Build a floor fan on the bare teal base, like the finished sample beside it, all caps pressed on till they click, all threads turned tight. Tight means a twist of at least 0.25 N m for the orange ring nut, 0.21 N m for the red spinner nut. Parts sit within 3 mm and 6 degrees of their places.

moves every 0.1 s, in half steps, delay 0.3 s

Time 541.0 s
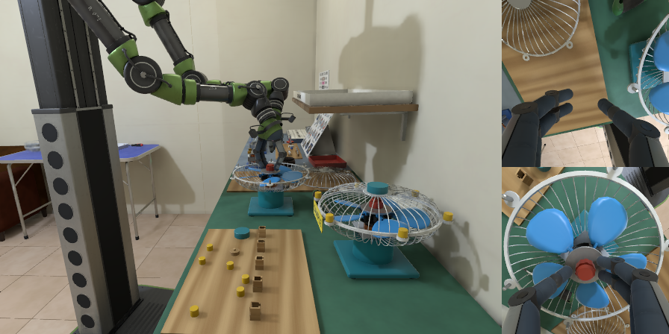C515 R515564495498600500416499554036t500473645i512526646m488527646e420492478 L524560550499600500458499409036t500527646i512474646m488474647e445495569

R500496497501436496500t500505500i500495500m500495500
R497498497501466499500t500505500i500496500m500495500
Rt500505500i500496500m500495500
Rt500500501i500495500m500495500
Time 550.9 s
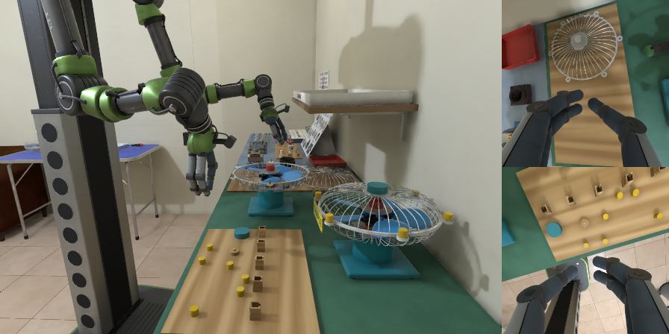C515 R471558426500600501470500405021t500480645i512519647m488519647e392502454 L533555564541591511473524407007t500512646i512488646m488489647e428501571

hold
R499500501
hold
R499502501
R499500501
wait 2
R497502500 L497502500
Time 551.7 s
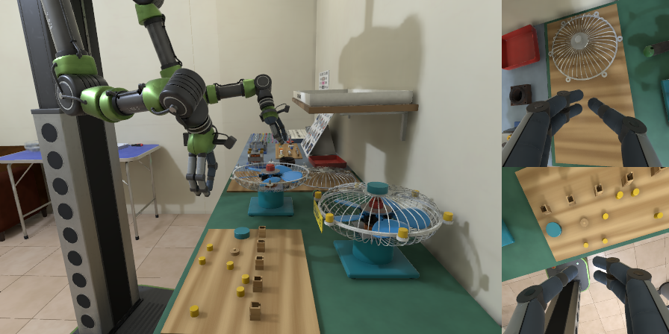C515 R471559426500600500470500405021t500480645i512519647m488519647e392502454 L533555564541591511473524407007t500512646i512488646m488489647e428501571

R497512500e500514500 L497512500e503512500
R497528500e500530500 L497528500e503530500
R499546501e500546500 L500546500e504544501
R499558501e501552499 L500558500e504550501
R499560501e501552499 L500560500e503552500
R500558500e501552499 L497558500e503552500
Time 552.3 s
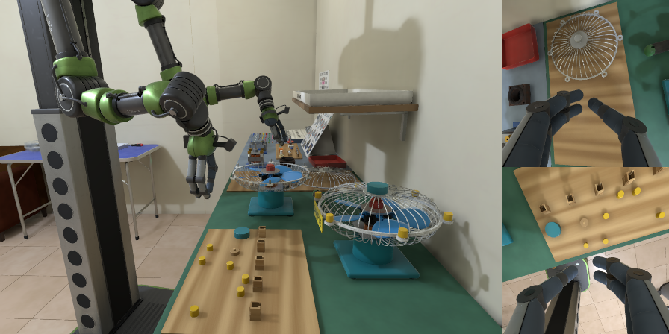C515 R471562426500600500470500405021t500480645i512519647m488519647e392506454 L533558564541591511473524407007t500512646i512488646m488489647e428505571

R499552499e501552499 L497552500e503552500
R497552500e501552499 L497552500e503552500
R497548500e500552500 L499548501e503552500
R499550501e500552500 L499550501e503552500
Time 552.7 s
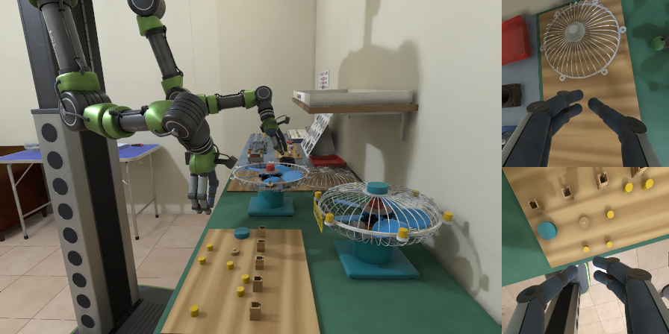C515 R471573426500600500470500405021t500480645i512519647m488519647e392515454 L533569564541591511473524407007t500512646i512488646m488489647e429514571

R499548501e500552500 L499548501e503552500
R499548501e500552500 L497548500e503552500
R497540500e500552500 L497540500e503552500
R497526500e501538499 L497526500e503538500
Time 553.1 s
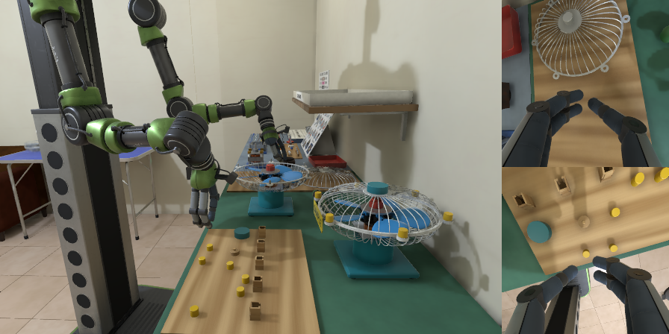C515 R471582426500600500470500405021t500480645i512519647m488519647e392525454 L533578564541591511473524407007t500512646i512488646m488489647e429523571

hold
hold
hold
R500500500499502499500 L516496501500498494500
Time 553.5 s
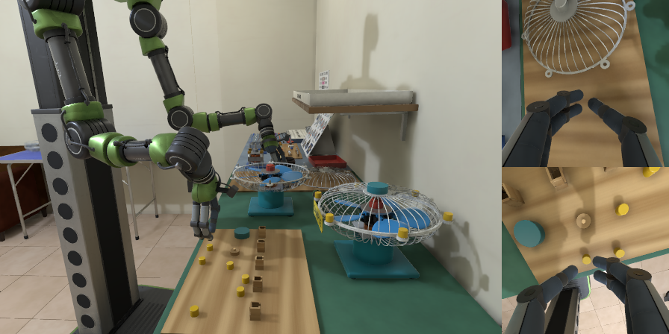C515 R471588426500600500470500405021t500480645i512519647m488519647e392532454 L533584564541591511473524407007t500512646i512488646m488489647e428531571

R500498500499504499500 L540492501499496486500
R499498501500506500500 L569486501499492475500
R499496501500508500500 L592482503499490466500
R500496500500510500500 L613478504500490459500
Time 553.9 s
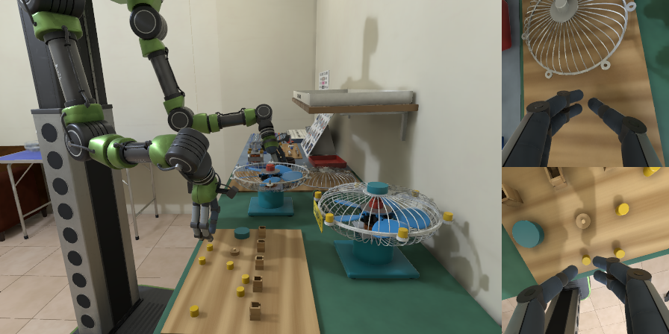C515 R471588426500600500469500405021t500480645i512519647m488519647e392532454 L536584564543589512474525407007t500512646i512488646m488489647e430530571

R500496500500510500500 L630476503500490453500
R500496500500510500500 L637478504501490455500
R497498500500508500500 L637482504503492459500
R497500500499508499500 L628488503504494472500
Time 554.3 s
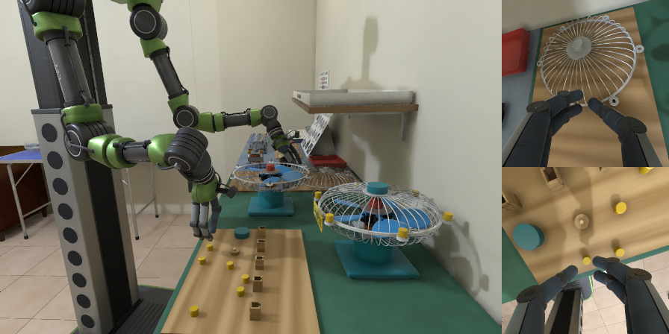C515 R471588426500600500464500407021t500480645i512519647m488519647e391532455 L555580564561578515486529405007t500512646i512488646m488489647e437528571

R497502500 L610494501508498483500
R499504501500506500500 L582502499508502494500
R499504501 L555510499507504501500
L527510500504502504500
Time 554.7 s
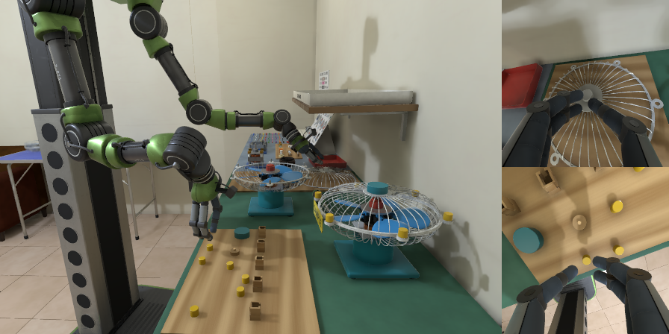C515 R471588426500600500459500409021t500480645i512519647m488519647e390532455 L578578565574564519496533406007t500512646i512488646m488489647e452521570

L510504501
R497500500
hold
hold
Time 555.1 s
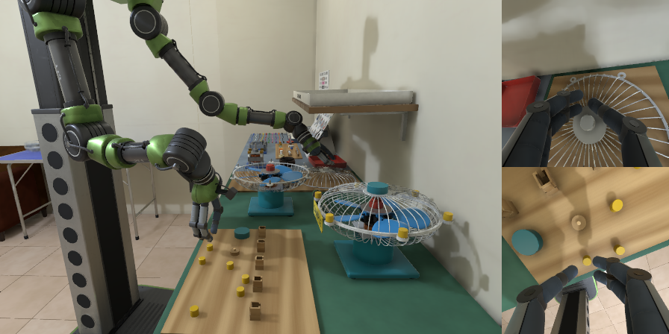C515 R472588426500600500458500409021t500480645i512519647m488519647e390532455 L586580565574564520494536407007t500512646i512488646m488489647e462515570

L500514503
L500526508
L493530510
L483522506
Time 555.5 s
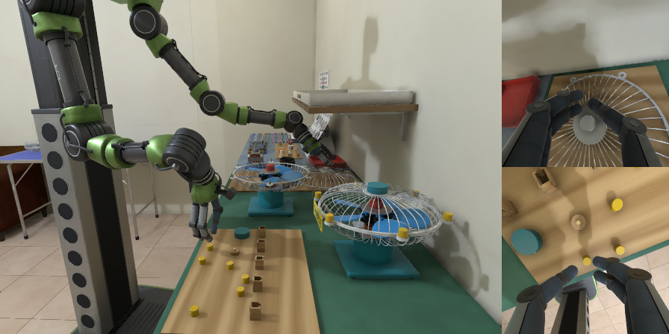C515 R471588426500600500458500409021t500480645i512519647m488519647e390532455 L586580565574565520494536407007t500512646i512488646m488489647e462514570

L473512503
L463504502
L449500502
L434500504
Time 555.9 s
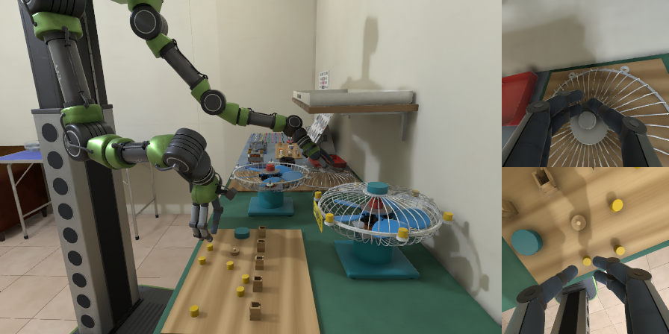C515 R472588426500600500458500409021t500480645i512519647m488519647e390532455 L584585566574565520494536407007t500512646i512488646m488488647e462515571

L421500506m500502499
L415500509
L413500509
L413500509m500503498
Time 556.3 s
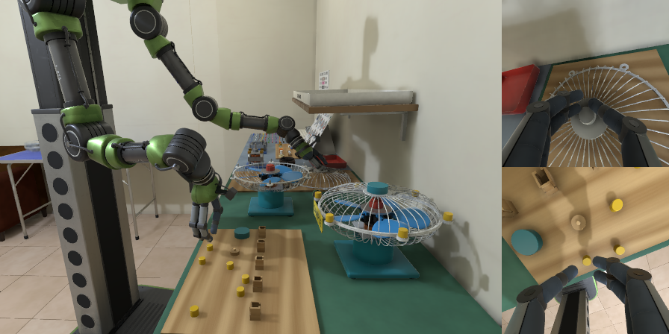C515 R472588426500600500458500409021t500480645i512519647m488519647e390532455 L575585567574564520494536407008t500513646i512488646m488487647e450522571

L414502508
L414500508t500499499
L414500508m500503499
L413500509
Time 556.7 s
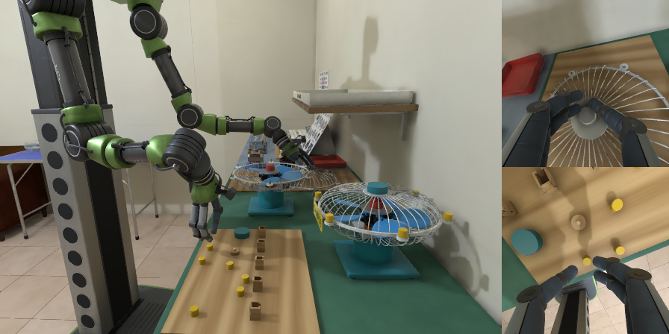C515 R471588426500600500458500409021t500480645i512519647m488519647e390532455 L560585568574564520494536407008t500513646i512488646m488487647e434529571

L414500508m500504499
L414500508
L414500508
L414500508
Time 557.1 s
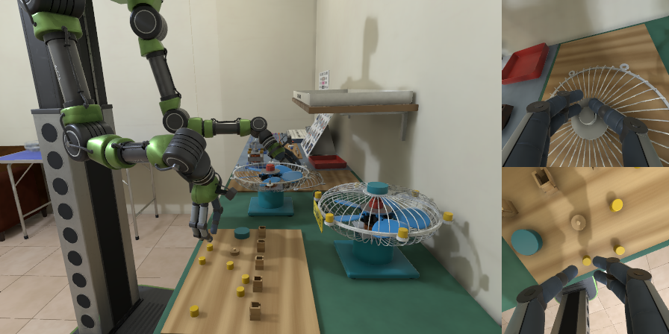C515 R471588426500600500458500409021t500480645i512519647m488519647e390532455 L546585569574565520494536407008t500513645i512488646m488488646e420532571

L414500508
L418500509
L437496507
L459486506t500498499
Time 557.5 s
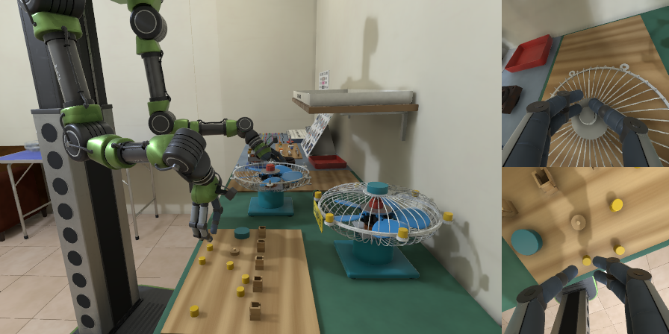C515 R471588426500600500458500409021t500480645i512519647m488519647e390532455 L531585571574564520494536407008t500513645i512488646m488488646e405533570

L487468505
L510450504497498503500t500503500i500495500m500497500
L521438503489492512500t500513501i500487500m500486501
L521432503480486522500t500513501m500485501
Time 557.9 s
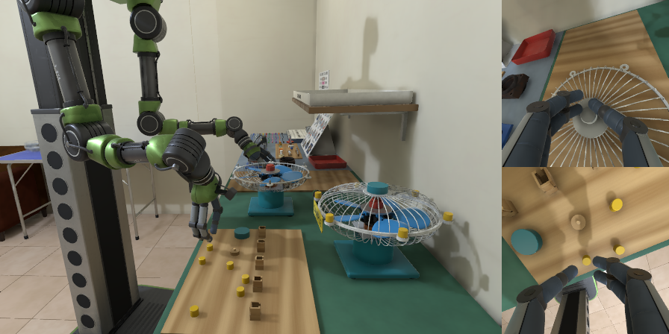C515 R471588426500600500458500409021t500480645i512519647m488519647e390532455 L523583571574565520494536407006t500512645i512488646m488491646e397533569

L511434502469476534500
L503442503462468544500
L493456502460460553500
L487472502458456557500
